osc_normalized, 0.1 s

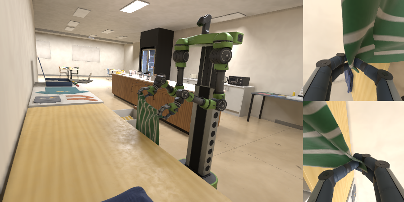R 546 -157 1068, 97 0 -24, 24 0 97, 0, tips 0 3 139, 12 8 146, -12 6 146. L 546 152 978, 94 0 -34, -34 0 -94, 0, tips 0 7 142, 12 -7 144, -12 -9 145. Base. Camera 1208 1041 1309, -54 -82 -21, -84 53 7

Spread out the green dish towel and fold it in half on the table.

[-0.013, 0.000, 0.007, 0.000, 0.000, 0.000, 1.00, 0.000, 0.000, 0.000, 0.000, 0.000, 0.000, 0.000, 0.000, 0.000, -0.012, 0.000, 0.007, 0.000, 0.000, 0.000, 1.00, 0.000, 0.000, 0.000, 0.000, 0.000, 0.000, 0.000, 0.000, 0.000, 0.055, 0.000, 0.000]
